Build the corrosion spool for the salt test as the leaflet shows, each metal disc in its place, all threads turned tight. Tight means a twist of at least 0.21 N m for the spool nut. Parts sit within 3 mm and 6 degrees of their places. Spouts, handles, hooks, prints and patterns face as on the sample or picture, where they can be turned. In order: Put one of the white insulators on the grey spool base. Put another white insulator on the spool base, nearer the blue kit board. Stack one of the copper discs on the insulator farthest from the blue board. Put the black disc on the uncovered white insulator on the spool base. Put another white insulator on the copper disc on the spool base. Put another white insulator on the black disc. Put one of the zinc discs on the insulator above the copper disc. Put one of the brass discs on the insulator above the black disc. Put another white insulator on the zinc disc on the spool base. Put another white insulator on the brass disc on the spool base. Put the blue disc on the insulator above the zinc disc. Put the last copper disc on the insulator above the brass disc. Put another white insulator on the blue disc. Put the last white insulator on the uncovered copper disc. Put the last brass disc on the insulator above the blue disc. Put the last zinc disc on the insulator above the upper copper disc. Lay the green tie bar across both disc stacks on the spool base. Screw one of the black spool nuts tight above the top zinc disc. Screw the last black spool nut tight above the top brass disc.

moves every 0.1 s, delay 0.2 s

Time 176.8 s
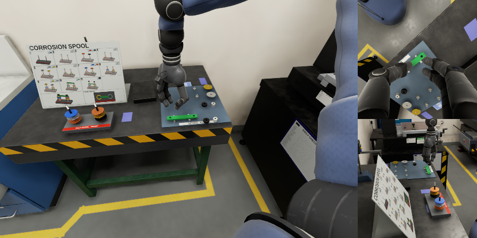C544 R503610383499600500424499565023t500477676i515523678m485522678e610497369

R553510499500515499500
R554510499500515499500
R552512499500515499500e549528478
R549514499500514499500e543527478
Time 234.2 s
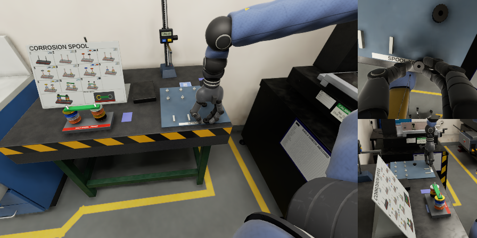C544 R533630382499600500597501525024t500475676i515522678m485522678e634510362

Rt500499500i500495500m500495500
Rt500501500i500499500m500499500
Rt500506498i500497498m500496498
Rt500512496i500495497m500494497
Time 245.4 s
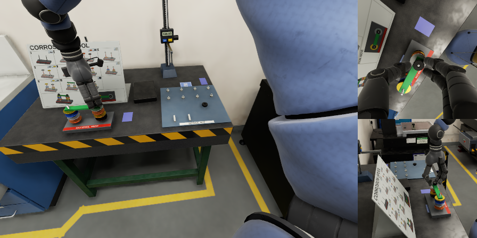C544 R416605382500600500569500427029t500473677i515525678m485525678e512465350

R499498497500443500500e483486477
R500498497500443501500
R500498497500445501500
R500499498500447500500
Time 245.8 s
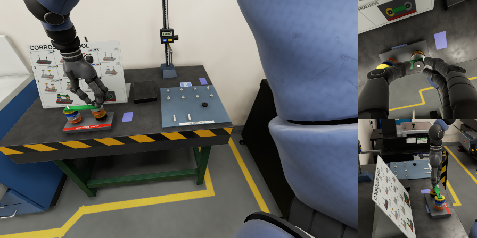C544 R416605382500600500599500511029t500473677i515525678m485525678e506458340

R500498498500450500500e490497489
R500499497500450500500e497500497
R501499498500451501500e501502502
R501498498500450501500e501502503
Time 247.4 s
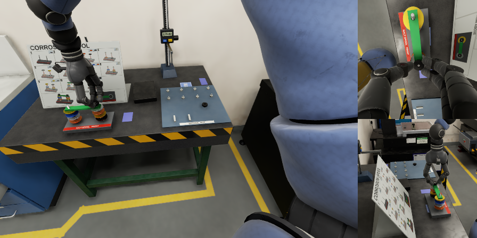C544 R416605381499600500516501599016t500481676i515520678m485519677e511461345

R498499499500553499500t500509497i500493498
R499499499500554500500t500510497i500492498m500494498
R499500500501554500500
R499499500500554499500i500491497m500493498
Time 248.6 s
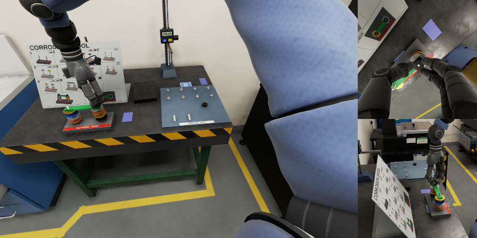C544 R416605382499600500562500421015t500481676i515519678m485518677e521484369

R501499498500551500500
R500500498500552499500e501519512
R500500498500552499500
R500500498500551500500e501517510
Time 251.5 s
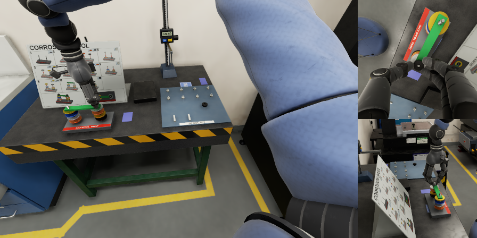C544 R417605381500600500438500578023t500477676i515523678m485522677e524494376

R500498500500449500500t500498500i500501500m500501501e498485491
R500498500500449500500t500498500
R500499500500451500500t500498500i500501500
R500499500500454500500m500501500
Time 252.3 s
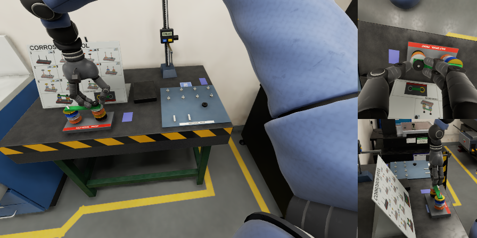C544 R417605382500600500407500462028t500474676i515525678m485525678e522483368

R498499499500446501500
R498499499500446501500e491483484
R499499500501446500500
R499498499501446500500
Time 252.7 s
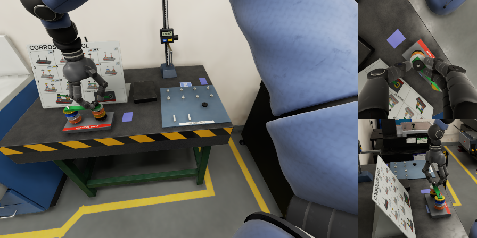C544 R417605382500600499459499409029t500474676i515525678m485525678e519476362

R498498498500446500500e489486484
R499498499500446500500
R498499498500446500500e487485481
R498499498500446501500
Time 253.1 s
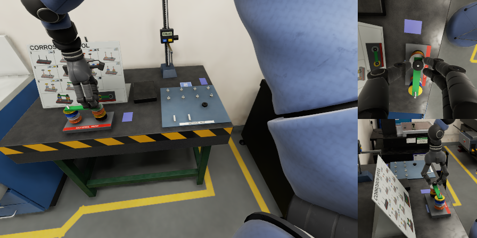C544 R416605382500600500536500407029t500474676i515525678m485525678e515468354

R499499498500446501500e487486480
R500498498500446501500
R500498497501446500500
R499498497501446500500
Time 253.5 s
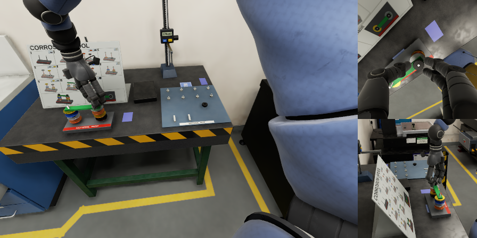C544 R416605382500600500591500459029t500474676i515525678m485525678e510462345

R499499497500447500500e484490479
R500499498500449500500
R501499498500450501500e490495487
R500498498500451501500e496499496
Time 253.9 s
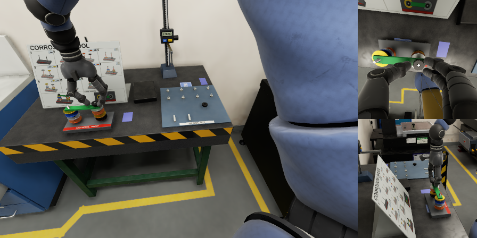C544 R416605382500600500594500535029t500474676i515525678m485525678e504457336

R501499499500451500500e499502502
R501499498500451500500e499503503
R501499498500451500500i500499500m500499500e500503503
R500498498500456500500t500504500i500495500m500495500e500502503
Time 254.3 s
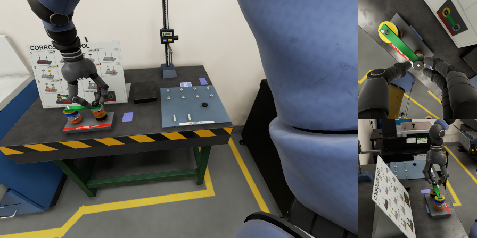C544 R416605381500600500548500588029t500474676i515525678m485525678e503456334

R500499498500465500500e499502503
R500499499500479500500t500504500i500495500m500495500e500504505
Rt500504500i500499500m500495500e503506508
R500499499500500500500t500504500m500500501e505507511
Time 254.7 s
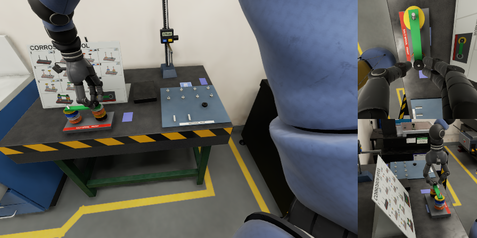C544 R417605381500600500492500600022t500477676i515522678m485521678e504456334

R500499498500503500500t500499500i500499500m500499500e505507512
R499499498500509500500t500503498i500495498m500496498e508510518
R499500499500519500500t500507497i500491497m500492497
R499500499500532500500t500510497i500490497m500491497
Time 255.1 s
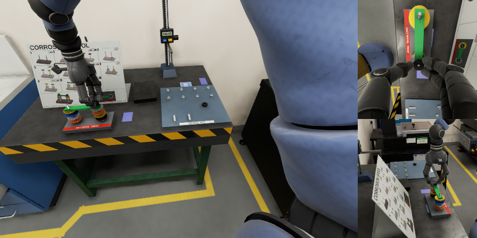C544 R417605381499600500492500600020t500478676i515522679m485520679e507457339

R498499498500545499500t500508498i500493498m500493498
R498499498500552499500t500507498i500494498m500495498
R498499499500554500500i500493498m500494498
R499499499500554500500t500508497i500492497m500492497
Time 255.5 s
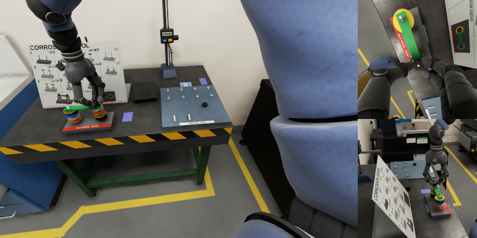C544 R416605381500600500543501590016t500481676i515520678m485519678e511463347

R499499500500554499500t500509496i500491497
R499499500500554499500t500510496m500492497
R499500500500554499500e505520519
R499500500500554500500
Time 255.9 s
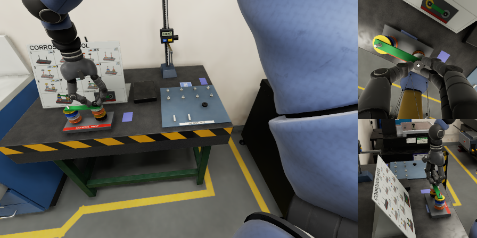C544 R416605382499600500594501534016t500480676i515519678m485518678e516470357

R499499500501554500500
R500499500500555499500
R500499500500555499500e502520516
R500500499500553500500
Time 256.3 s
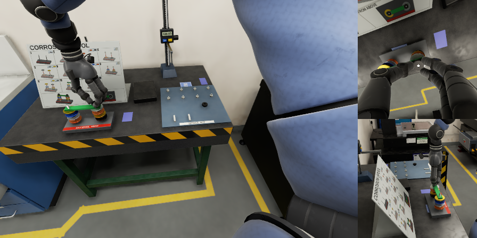C544 R416605382499600500591501458015t500480676i515519678m485518677e519478364

R500499499500552500500e503519514
R500499499500552500500
R500500499500552499500
R501499499500552500500e502519512
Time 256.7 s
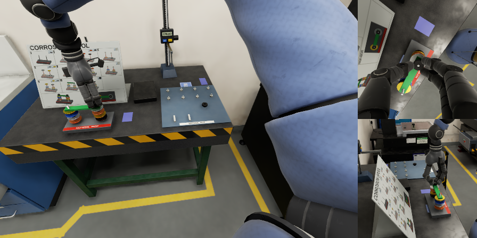C544 R416605382499600500536500407015t500481676i515519678m485518677e522485370

R500500499500552500500
R500499498500552500500e502518511
R501500498499552500500
R500500498499552500500e501517510
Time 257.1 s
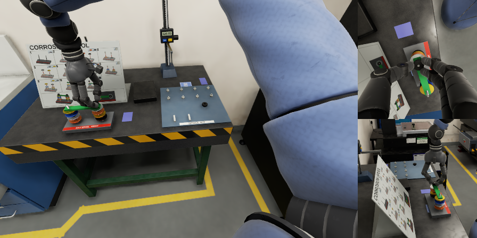C544 R417605383499600501462500407015t500481675i515519678m485518677e524492375

R500500498500552500500
R500499497500551499500
R500500497500551500500e500517508
R500500497500551500500
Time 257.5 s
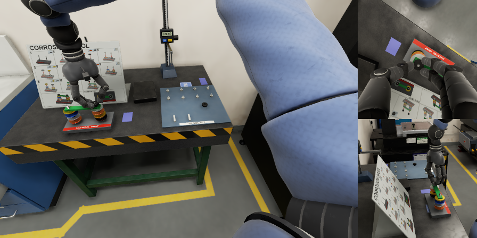C544 R417605382499600500409500458015t500481675i515519678m485518677e525499379

R499499497500551500500
R499500497500550500500e499515506
R499500497500548500500e499502501
R499500497500546500500e498496498
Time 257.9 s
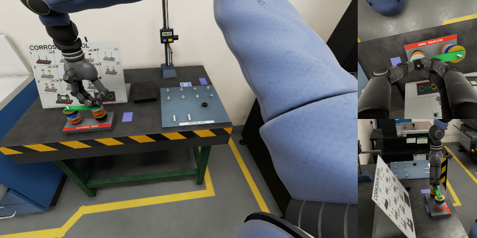C544 R417605382500600500405500530015t500481675i515519678m485518677e525505381

R499499498500542500500e498494497
R499499498500535500500e498489494
R499499498500525500500e499486493
R499499498500512500500
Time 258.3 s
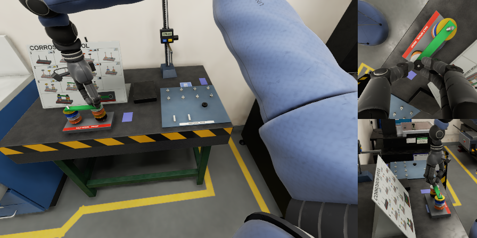C544 R417605381500600500441500581015t500481675i515519678m485518677e524501379

Rt500508498i500493498m500494499
Rt500507498m500495499
Rt500508497m500494498
Rt500504499i500496499m500496499e500498499
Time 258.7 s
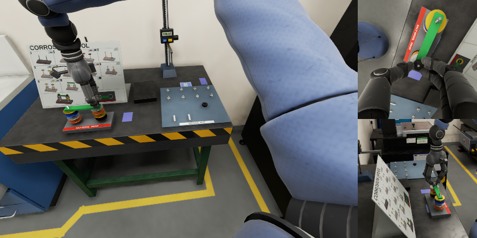C544 R417605381500600500455500589016t500481676i515519678m485518678e524499378

R500500498500499500500t500501500i500499500m500499500e499494497
R499500498500498500500t500499500i500501500m500501500e498492495
R499500499500497500500t500497500i500502500m500503500e498492495
R500500499500493500500t500496499i500503499m500504499e499492495
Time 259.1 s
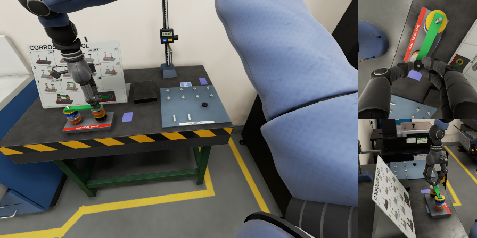C544 R417605381500600500454500589017t500480676i515520678m485519678e524496377

R500500499500483500500i500503500
R500499499500471500500t500498500i500503500m500503500
R500498500500459500500e498488493
R501498500500453500500i500501500
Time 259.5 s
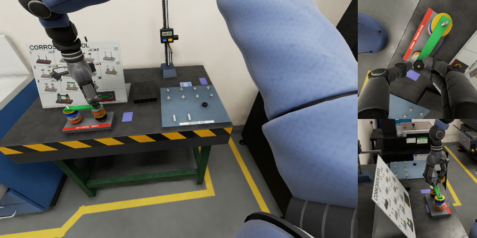C544 R417606381500600500434500575024t500476675i515523678m485523677e523492374

R500498500500453501500t500499500i500501500m500501500
R499499500500455501500t500499501m500501500
R500499500501454500500t500498501
R500499499501451500500
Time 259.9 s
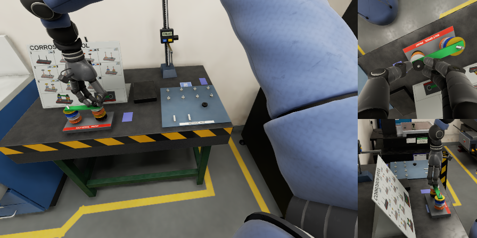C544 R417606382499600500402499518026t500475676i515525678m485524678e523487371

R499498500500449500500
R499498500500448500500e493485488
R499499500500448500500
R499498499501447500500e491483484
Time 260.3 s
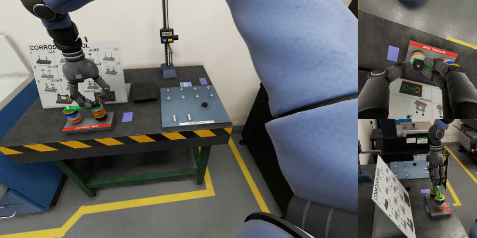C544 R417606382500600500414500448028t500474677i515525678m485524678e521481367

R499499499500446500500
R498498499500446500500e490484483
R498499500500445500500
R498499499500446500500e488484482
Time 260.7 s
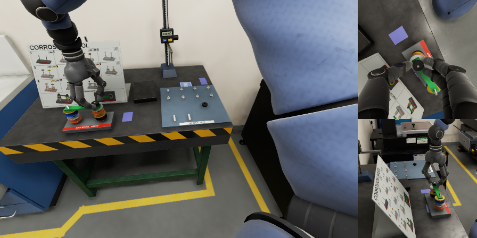C544 R417605382500600500475500403028t500474677i515525678m485524678e518473360

R498498499500446501500
R498498498500446501500e488485481
R499498498501446501500
R499499497501446500500
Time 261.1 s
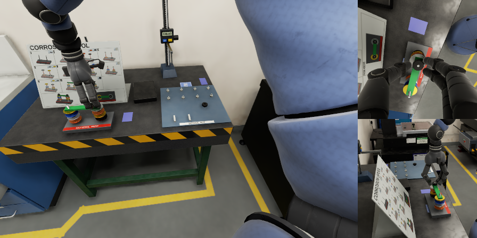C544 R416605382500600499551500414028t500474677i515525678m485524678e513466351

R499499498500446500500e485488480
R499499498500446500500
R500498498500446500500
R500499497500446501500e485490479
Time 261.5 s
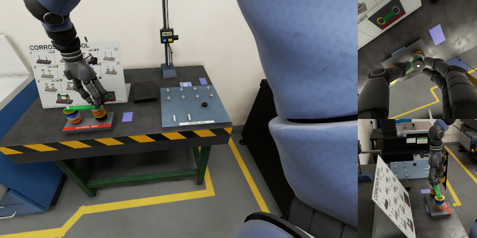C544 R416606382500600500597500476028t500474677i515525678m485524678e507460342

R500499498500447501500e486493482
R500498498500449500500e492497491
R501499498500451500500e498501500
R501499498500451500500e500502503
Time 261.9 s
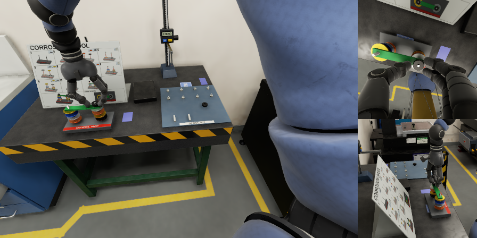C544 R416605382500600500587500550028t500474677i515525678m485524678e503456334

R501499498500451500500e500502503
R500499498500451500500e500502503
R500499498500452500500t500504500i500496500m500496500e500502503
R500499498500459500500t500505500i500495500e500502502
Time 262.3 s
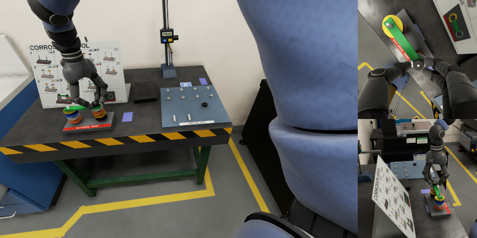C544 R416606381500600500533500594028t500474677i515525678m485524678e503456334

R500499499500470500500t500505500i500495500m500496500e500502503
R500499499500484500500t500505500i500499500m500496500e502504506
R500499499500496500500t500505500m500501500e504505510
R500499499500502500500t500504498i500496498m500498499e505507511
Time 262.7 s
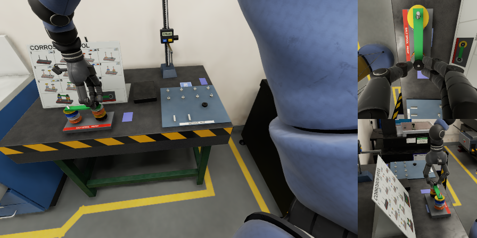C544 R417606381500600500489500599020t500479677i515522678m485521678e504456335

R499499499500504500500t500508497i500492498m500494498e506508514
R499499499500513500500t500511495i500489497m500491497e512514523
R499499499501524500500t500507497i500493498m500494498e517519531
R499499499500538500500
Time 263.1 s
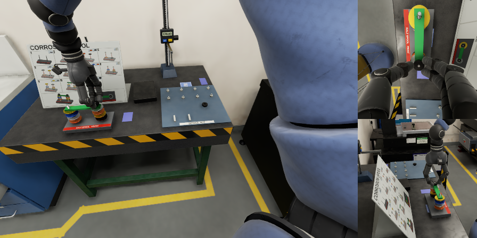C544 R417606381499600500502500600017t500480676i515520678m485519677e508458341

R498498499500548500500t500508497m500495498
R498499499500553499500t500510496i500493497m500494498
R498499499500554499500t500511496i500492497m500493498
R498499500500554500500
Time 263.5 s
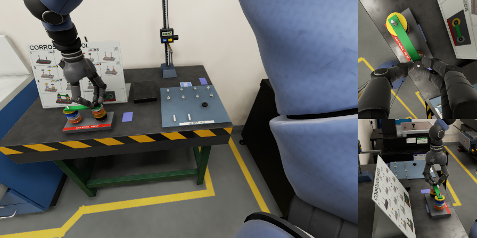C544 R416605381499600500557501582017t500480676i515520678m485519677e514466352

R499499500500554500500t500511496
R499499500500554499500
R499499500500555499500e503519517
R499499500500554500500
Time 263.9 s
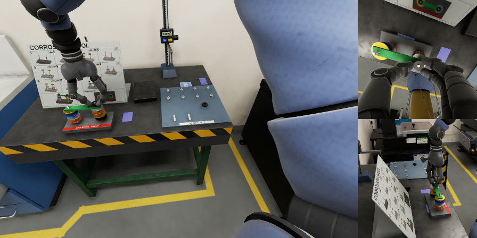C544 R416605382499600500598501518016t500480676i515519678m485519677e518474360

R500499500500554500500
R501499500500554499500
R500499500500555499500e502519513
R500499499500553499500
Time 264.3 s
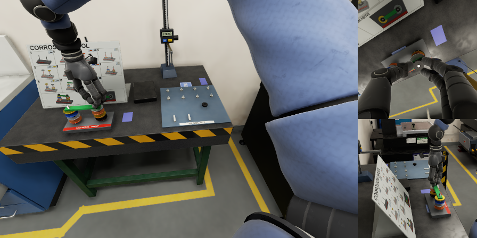C544 R416606382499600500582501443016t500480676i515519678m485519677e521482368

R501499499500552500500
R501499499500552500500e503519513
R501499499500552499500
R501499498500551499500
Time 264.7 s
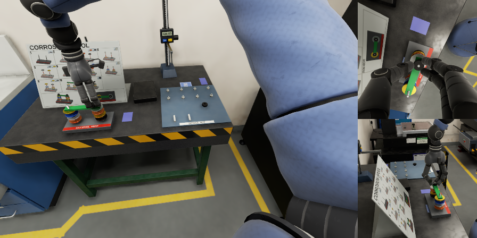C544 R416606383499600500520500402016t500480676i515519678m485519677e523489373

R501499498500551500500e502519511
R501499498500552500500
R500499497500552500500e501517509
R500499497500551500500
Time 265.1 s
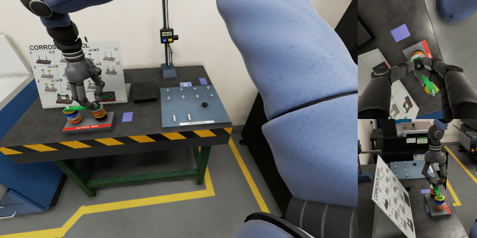C544 R417606383499600500448500415016t500480676i515519678m485519677e524496377

R500499497500551500500e499515507
R500499497499551500500
R499499497499551500500
R499499497500549500500e499515506
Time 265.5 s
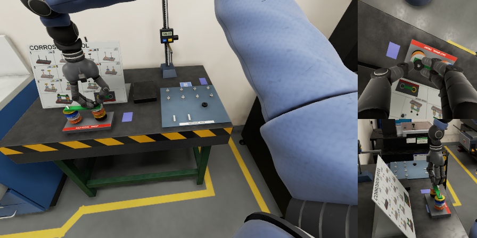C544 R417606382499600500404500472016t500480676i515519678m485519677e525502380

R499499497500547500500e498505502
R499499497500546500500e498503501
R499499498500546500500e499501500
R498500498500545500500e499504501
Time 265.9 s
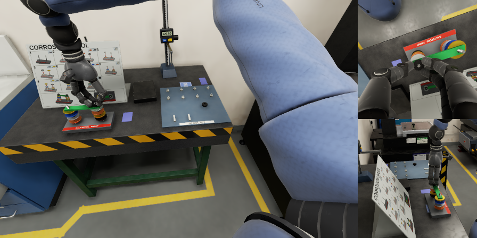C544 R417606381500600500408500540016t500480676i515519678m485519677e525505381

R498499498500541500500e499500500
R498499498500534500500e498490495
R499499498500523500500e498486493
R499499499500511500500
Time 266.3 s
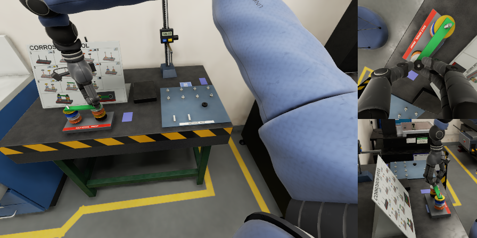C544 R417606381500600500446500584016t500480676i515519678m485519677e524503380

R499499499
Rt500507498i500495499m500495499
Rt500508497i500494499m500494498
Rt500504498i500497499m500497499e500498499
R499499499500499500500t500501500i500500499m500499500e499494497
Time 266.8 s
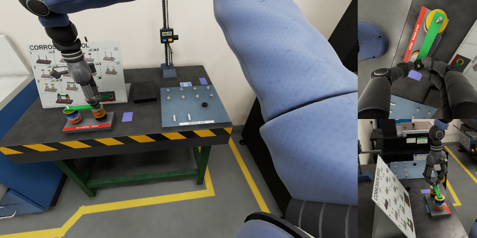C544 R417606381500600500455500589017t500480676i515520678m485519678e524501379

R499499499500498500500t500499500i500502500m500502500e499491496
R499499498500497500500t500498500i500503500m500503500e499491495
R500499498501491500500t500497500i500504500m500504500e499491495
R500499499501482500500t500497500
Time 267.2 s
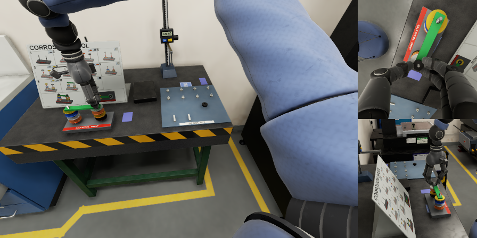C544 R417606381500600500453500588019t500479677i515521678m485520678e524497377

R500498500500469500500m500503500e499491495
R501499500500458500500t500498500m500501500
R500499500500451500500m500501500e498486492
R500499500500449500500t500498500
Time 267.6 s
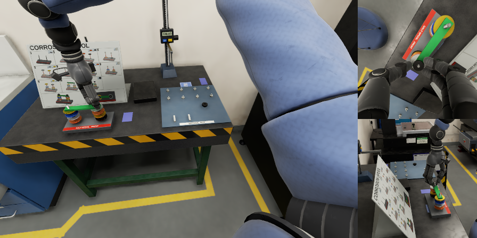C544 R417606381500600500427500568026t500476677i515524678m485524678e524492375

R500498500500449500500t500499500
R500499500500452500500m500501500
R500499500500455500500
R499499499500455500500i500501500
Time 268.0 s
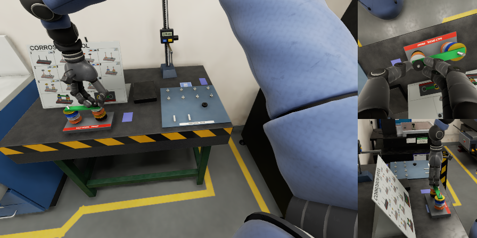C544 R417606382500600500400500502028t500474677i515524678m485524678e523487371

R499498500500452500500
R498498500500450500500e494485488
R498499500500448500500
R498499499501446501500e492483484
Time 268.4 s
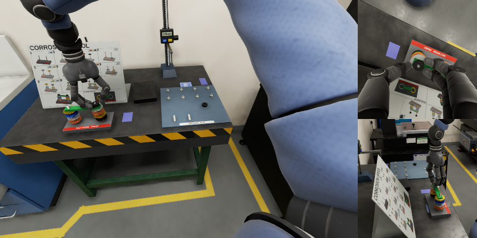C544 R417606382500600500421500439029t500474677i515525678m485525678e521481367

R499499499500446501500
R499498499500446500500
R498498499500447500500e488484483
R498499498501446500500
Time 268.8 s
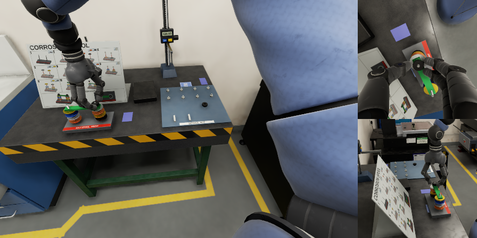C544 R417606383500600500486499401029t500474677i515525678m485525678e518474360

R498498498501445501500
R498499498500444500500e487486481
R499498498500444500500
R499499497500444500500e485486478
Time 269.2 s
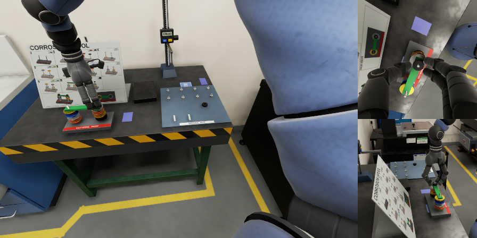C544 R416606382500600500561500421029t500474677i515525678m485525678e513466352

R500498497500444501500
R500499498500444501500
R500499498500443500500e483488478
R500499498501444500500
